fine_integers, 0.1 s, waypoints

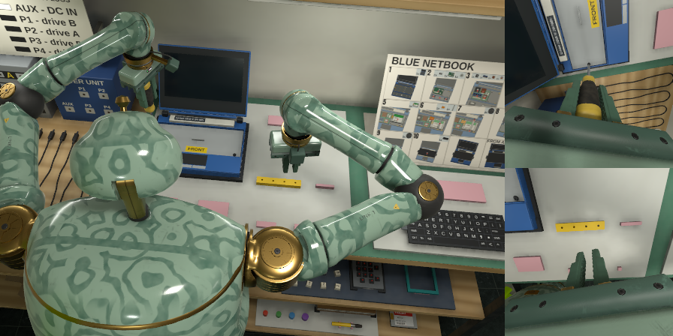R 411 -272 973, 5 1 -100, 17 -99 0, 13. L 558 105 1020, 0 0 -100, -91 41 0, 29. Base. Camera -251 -205 1842, 60 2 -80, 8 -100 3
41112,-27166,97271,-31257,-2645,-857,1276,55810,10472,102049,-17045,26388,-54,2882,0,0,0

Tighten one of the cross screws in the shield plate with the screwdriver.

41135,-27155,97264,-31185,-2677,-869,1276,56156,10362,101792,-7257,30535,100,31,-1,3,0
